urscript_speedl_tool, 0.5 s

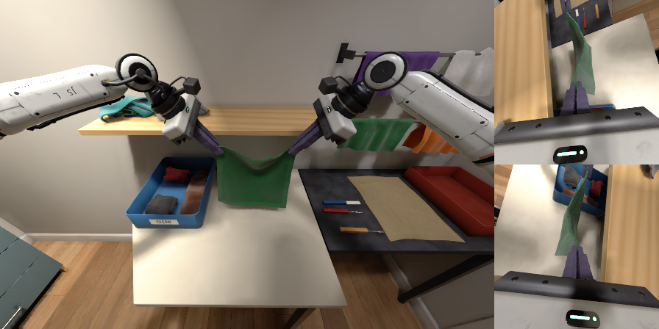R 140 271 422, -46 84 28, 1 -31 95, 3. L -87 271 424, 48 84 27, 0 31 -95, 3. Base. Head 0 38. Camera 576, 0 61 79, 100 0 0

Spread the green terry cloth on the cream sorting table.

speedl(in_tool([-0.033, 0.012, 0.040, 0.00, -0.03, -0.01]), a=5) # right
rq_move(253) # right
speedl(in_tool([-0.031, -0.010, 0.039, -0.01, -0.04, 0.01]), a=5) # left
rq_move(250) # left
set_base([0.000, 0.000, 0.000])
set_head([0.00, 0.00])
